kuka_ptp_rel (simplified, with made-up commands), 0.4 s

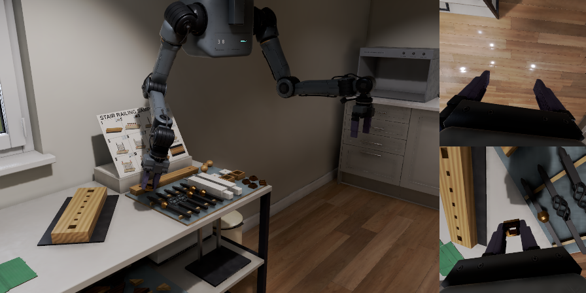R joints -34 3 27 104 3 -80 -7, 128 -483 121, -22 -23 -95, 28 92 -28, 31. L joints 22 4 8 80 2 -102 -11, 550 332 275, 0 0 -100, 0 100 0, 94. Torso joints 699. Camera 1301 -1176 698, -71 64 -30, 67 74 0

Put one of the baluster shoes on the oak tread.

R: PTP_REL {A1 12.07, A2 -3.40, A3 24.49, A4 -10.15, A5 -10.93, A6 2.24, A7 -10.35}
R: GRIP(20.0)
